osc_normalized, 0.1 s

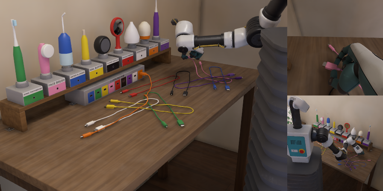R 356 -597 52, 25 -37 -89, -83 -56 0, 5, tips 18 32 107, 19 59 109, 7 45 62, -10 43 56, -22 42 51. Base. Camera 426 1063 533, 8 -92 -38, -100 -9 -1

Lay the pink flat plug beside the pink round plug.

[-0.040, -0.029, -0.073, 0.000, -0.001, -0.062, 1.00, 0.000, 0.000, 0.000, 0.000, 0.000, 0.000, 0.000, 0.000, 0.000, 0.000, 0.000, 0.000, 0.000, 0.000, 0.000, 0.000, 0.000, 0.000]
